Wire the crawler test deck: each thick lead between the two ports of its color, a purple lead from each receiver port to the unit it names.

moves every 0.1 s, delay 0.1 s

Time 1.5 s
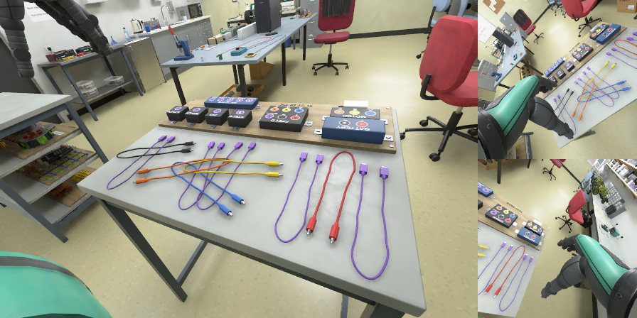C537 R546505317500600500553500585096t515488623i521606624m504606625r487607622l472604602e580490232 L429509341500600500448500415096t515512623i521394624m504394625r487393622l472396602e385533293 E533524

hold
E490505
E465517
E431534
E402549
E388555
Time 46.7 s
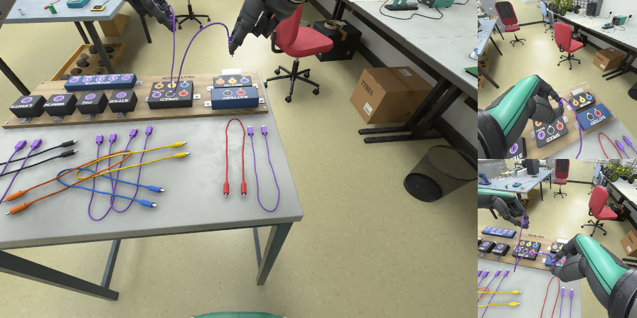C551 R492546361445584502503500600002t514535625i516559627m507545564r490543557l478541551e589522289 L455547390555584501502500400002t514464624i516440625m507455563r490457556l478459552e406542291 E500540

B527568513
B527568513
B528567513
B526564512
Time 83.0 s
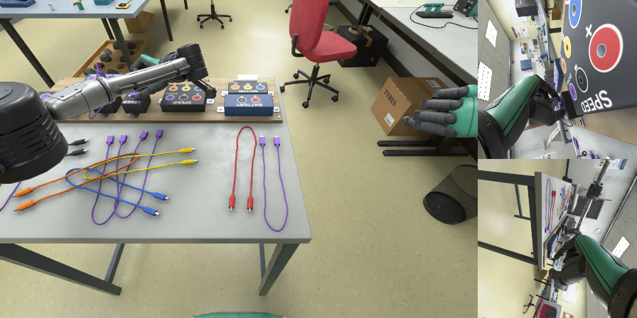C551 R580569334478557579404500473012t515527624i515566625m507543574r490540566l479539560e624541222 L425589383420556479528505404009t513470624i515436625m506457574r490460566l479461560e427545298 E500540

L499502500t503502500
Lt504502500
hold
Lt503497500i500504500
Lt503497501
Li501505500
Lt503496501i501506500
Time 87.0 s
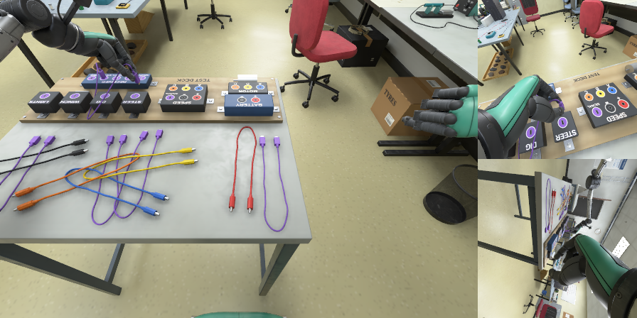C551 R580569334478557579404500473012t515527624i515566625m507543574r490540566l479539560e624541221 L422579388548588502507498400001t512465625i516442626m507455562r490457556l478458551e394551280 E500540

L497506484501502496500t505481494i504519493
L500503491t504482494i503518493
Lt503488497i501513496
Lt503490497i500512496
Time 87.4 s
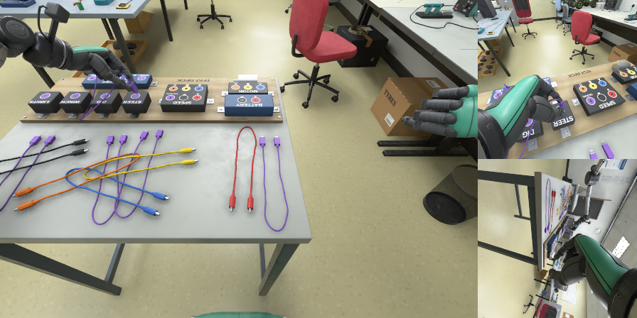C551 R580569334478557579404500473012t515527624i515566625m507543574r490540566l479539560e624541222 L421581382556583501503499400001t513465625i518442627m507455562r490457556l478458551e389554274 E500540

L500500500m500500501
Li502512496r500500501
L500499499500498502500
L500498499501495506500
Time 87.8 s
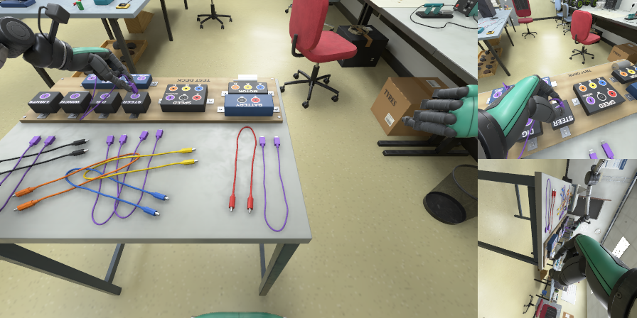C551 R580569334478557579404500473012t515527624i515566625m507543574r490540566l479539560e624541222 L421582382556583501503499400002t514466625i516442626m507455563r490457556l478458551e389554274 E500540

L500497499502492510500
L500497499502490512500
L500498499502490512500
L500498499501490512500
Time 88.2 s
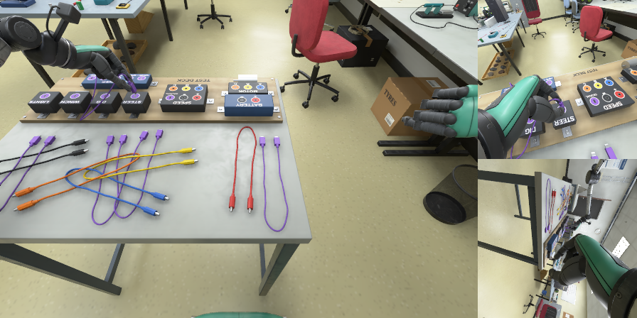C551 R580569334478557579404500473012t515527624i515566625m507543574r490540566l479539560e624541222 L421581382548587506510501401002t514466625i516442626m507455563r490457557l478458551e386553272 E500540

L501499500501493509500
L500498500501496505500
hold
hold
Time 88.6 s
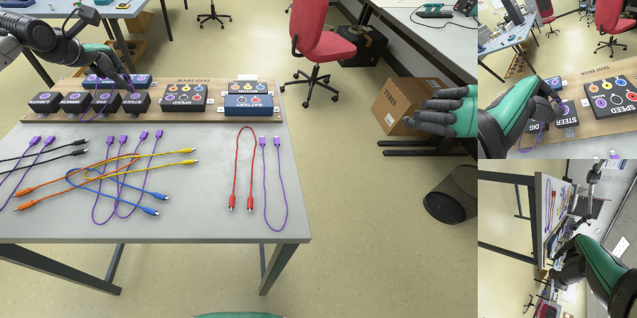C551 R580569334478557579404500473012t515527624i515566625m507543574r490540566l479539560e624541222 L420581382534593512521505402002t514466625i516442626m507455563r490457557l478458551e386551272 E500540

L500500500
hold
L501501501499503500500
L500502501499506499500
L500503501498508499500
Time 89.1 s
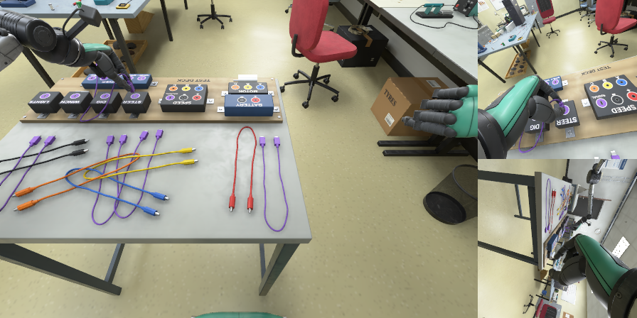C551 R580569334478557579404500473012t515527624i515566625m507543574r490540566l479539560e624541222 L420581382534593512520505402002t514466625i516442626m507455563r490457557l478458551e386551272 E500540

L500504501498508499500
L501504501499505499500
L500504500
L499504499
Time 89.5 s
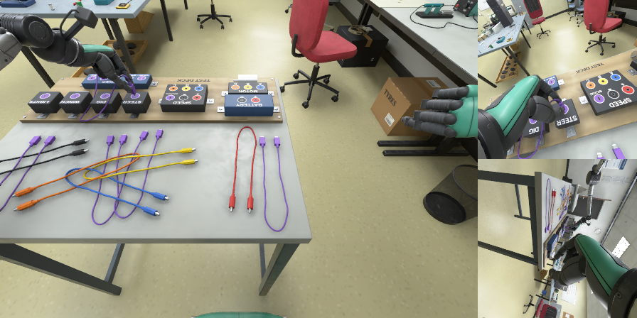C551 R580569334478557579404500473012t515527624i515566625m507543574r490540566l479539560e624541222 L420582383536593506511503401002t514466625i516442626m507455563r490457557l478458551e387552273 E500540

L499504499
hold
Lt502487496i502513496
Lt502485496i502515495
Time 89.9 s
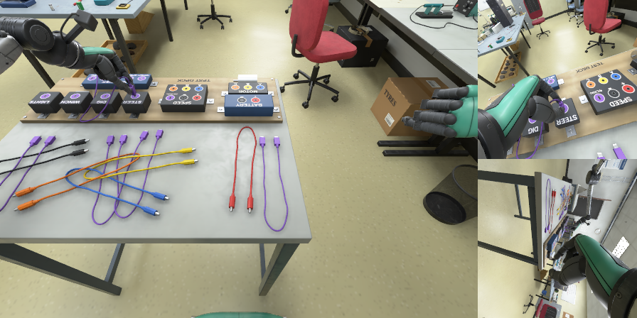C551 R580569334478557579404500473012t515527624i515566625m507543574r490540566l479539560e624541222 L420583383536593507511503401002t514466625i516442626m507455563r490457557l478458551e387552273 E500540

Lt502483495i502517494r500500499
Lt502482494i503519493
L500501500t503479493i504521492m500500499
L500498500
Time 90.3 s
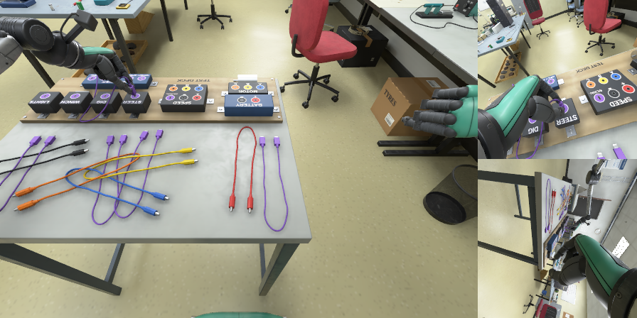C551 R580569334478557579404500473012t515527624i515566625m507543574r490540566l479539560e624541222 L420583383536593507511503401002t514466625i516442626m507455563r490457556l478458551e387552273 E500540

L501497500
L501497500499501500500t505483494i497518492
Lt508489497i495512495
L500500500t506490497i496510496
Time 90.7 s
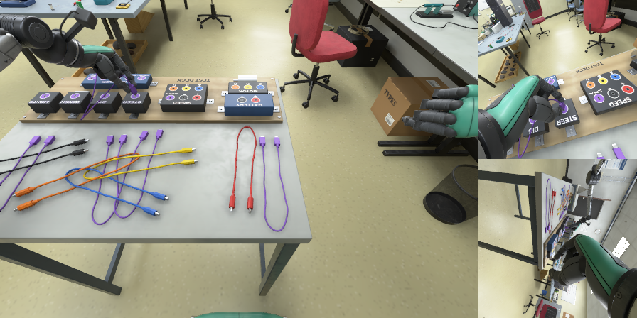C551 R580569334478557579404500473012t515527624i515566625m507543574r490540566l479539560e624541222 L420583382536593506511502401000t509464624i521444627m507455562r490457556l478458551e387552273 E500540

L500502500m500500501
L500504500
L500504500r500500501
L501505500i502513496
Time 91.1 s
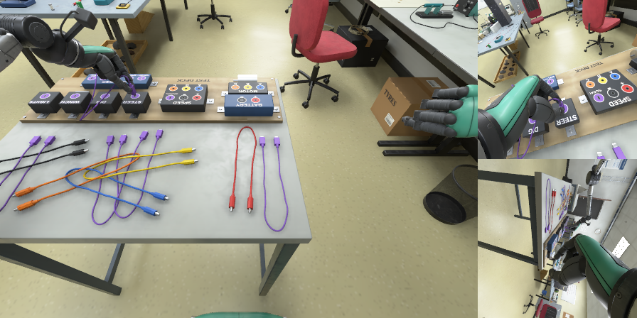C551 R580569334478557579404500473012t515527624i515566625m507543574r490540566l479539560e624541222 L420583383536593505510502401002t513466625i516442626m507455563r490457556l478458551e388552274 E500540

L501506500t503486496i503515495
L501507500t503484495i503516494r500500499
L500507500500497501500t503482494i503518493
L500507500500490501500t503480494i503520493m500500499
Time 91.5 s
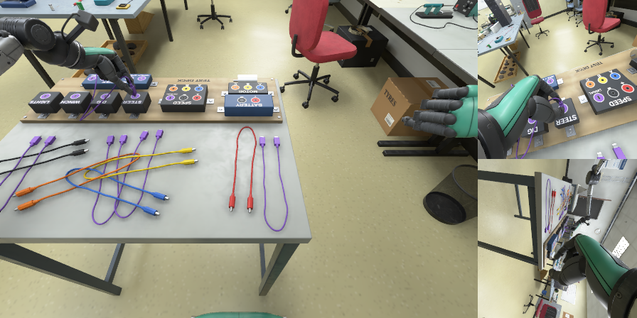C551 R580569334478557579404500473012t515527624i515566625m507543574r490540566l479539560e624541222 L420584383536593506510502401002t514466625i517442626m507455563r490457557l478458551e388552274 E500540

L500506499499493500500t503479493i503521492
L501506500499504500500
L500506501499514500500e504498505
L501506502500516500500
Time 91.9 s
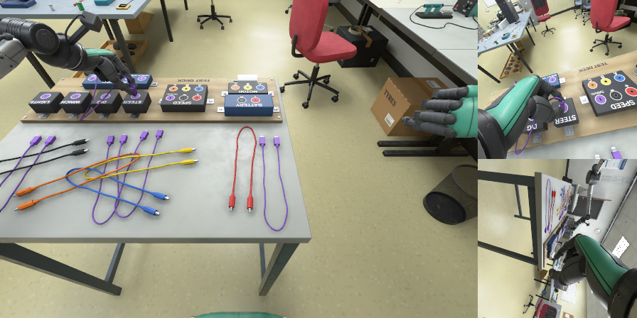C551 R580569334478557579404500473012t515527624i515566625m507543574r490540566l479539560e624541222 L420584383536593508515502401000t514464625i524444627m507455562r490457556l478458551e387553274 E500540

L500505501500508500500
L501505500500497500500
L501505500499492500500
hold
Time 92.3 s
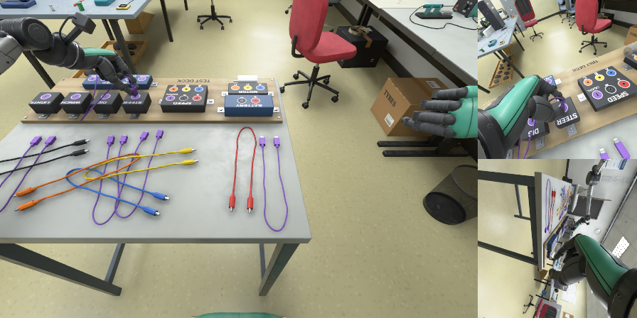C551 R580569334478557579404500473012t515527624i515566625m507543574r490540566l479539560e624541222 L420584383537593504505502400000t515465625i525444627m507455562r490457556l478458551e388552274 E500540

hold
L500505501500500501500
hold
hold
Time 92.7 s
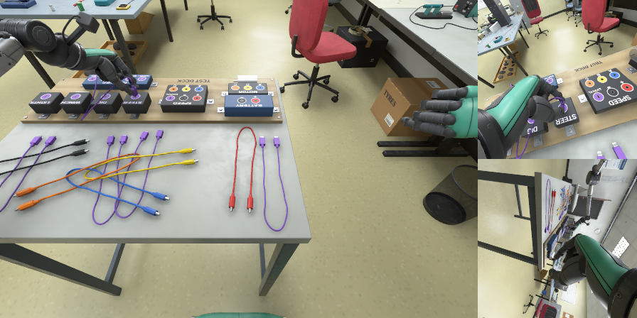C551 R580569334478557579404500473012t515527624i515566625m507543574r490540566l479539560e624541222 L420584383536593505510502400000t514465625i525444627m507455562r490457556l478458551e387552274 E500540

L500502501
L500499501
L501496501
L501494500
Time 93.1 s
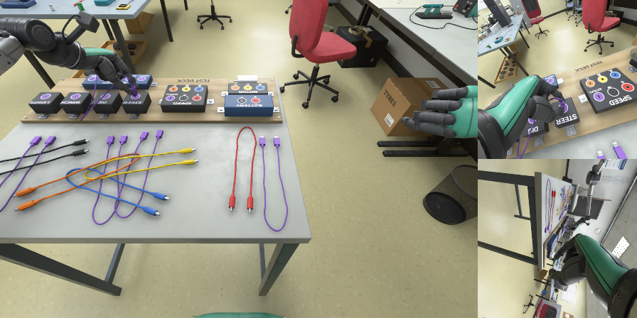C551 R580569334478557579404500473012t515527624i515566625m507543574r490540566l479539560e624541222 L420584383536593505510502400000t512464624i525444627m507455562r490457556l478458551e387552274 E500540

L501492500
L500491500t508488496i494513494
L500493500t507492498i493509496
Lm500500501
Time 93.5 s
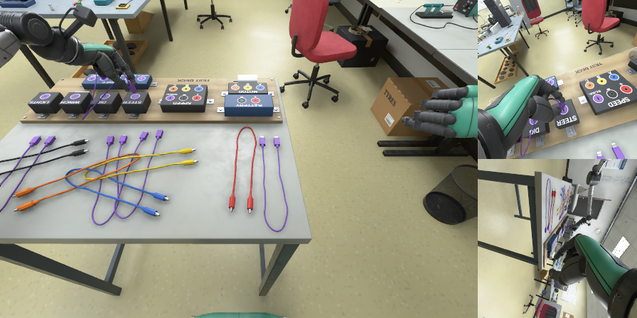C551 R580569334478557579404500473012t515527624i515566625m507543574r490540566l479539560e624541222 L420581383536593505510502400000t508462624i523444627m507455562r490457556l478458551e388551274 E500540

Li499512496
hold
hold
hold
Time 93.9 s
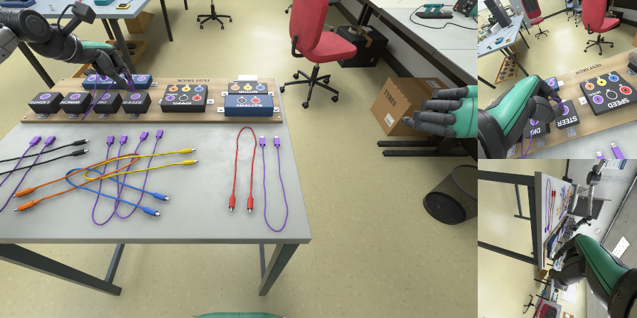C551 R580569334478557579404500473012t515527624i515566625m507543574r490540566l479539560e624541222 L420581383536593505510502400002t512465625i516442627m507455563r490457556l478458551e388551274 E500540

hold
hold
hold
L499502499500497498500
L499504499500494497500
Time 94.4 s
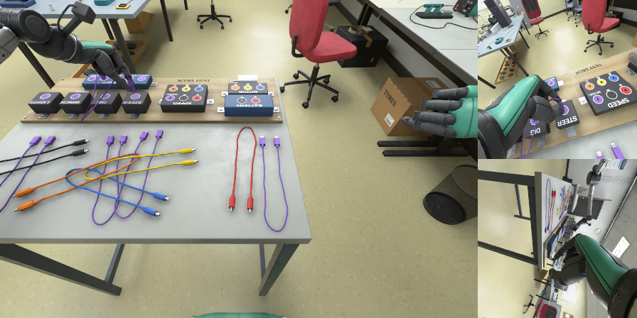C551 R580569334478557579404500473012t515527624i515566625m507543574r490540566l479539560e624541222 L420581383536593505510502400002t512465625i516442627m507455563r490457556l478458551e388551274 E500540

L499506499500493496500
L499505499500494496500
L499505499500496497500
L500504499
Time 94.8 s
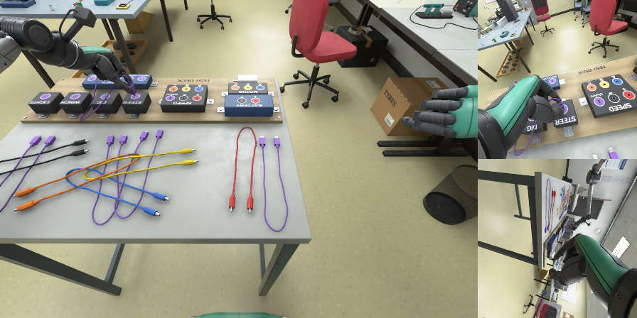C551 R580569334478557579404500473012t515527624i515566625m507543574r490540566l479539560e624541222 L420583382540591509518501402002t512465625i516442627m507455563r490457556l478458551e386552272 E500540

L500504500
L500504500
Lt504487497i502514496r500500501
Lt504486496i502515495
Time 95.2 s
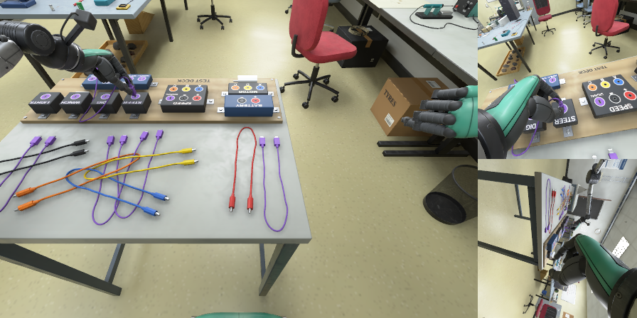C551 R580569334478557579404500473012t515527624i515566625m507543574r490540566l479539560e624541222 L420584383541591509519501402002t512465625i516442627m507455563r490457556l478458551e386553272 E500540

L500503500t504484495i503517494r499500500
Lt504482494i503519493
Lt504480493i503520492
L500501500t504478492i503521491m500500499
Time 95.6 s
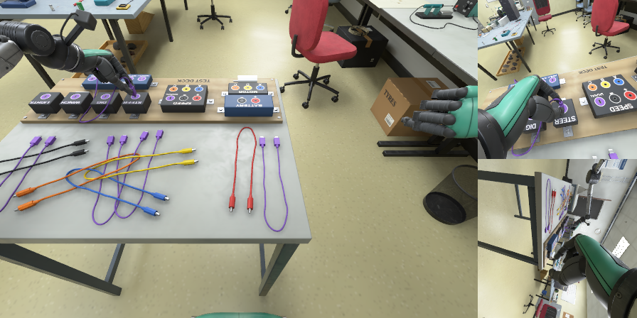C551 R580569334478557579404500473012t515527624i515566625m507543574r490540566l479539560e624541222 L420584383541591509519502402002t513466625i516443627m507455563r489457556l478458551e386553272 E500540

L500499500
L501498500500501500500
L501498500500503501500t504481494i503519493
L501499500501504501500t503487496i502514495r500500499
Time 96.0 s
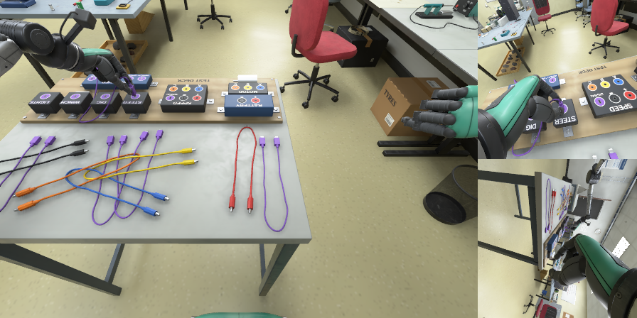C551 R580569334478557579404500473012t515527624i515566625m507543574r490540566l479539560e624541222 L420583382541591509518501402001t512465625i516443626m507455563r489457556l478458551e386552272 E500540

Lt503488497i502512496
L500502500m500500501
L500504500r500500501
L500505500
